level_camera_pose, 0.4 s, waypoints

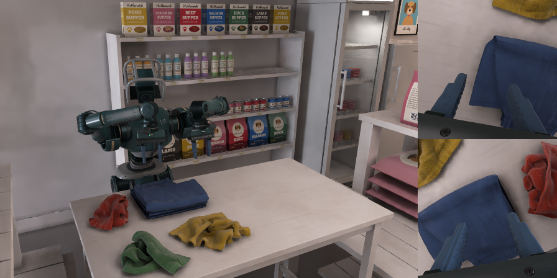R -229 583 1426, 4 99 -17, -98 0 -20, 54. L -24 602 1536, 7 99 -13, -89 1 -46, 56. Base. Camera 1723, 0 33 95, 100 -1 0
R443646607504599483402500480054 L494650634507599487411501454056 B500500500

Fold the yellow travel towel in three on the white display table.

R443646606 B555490483
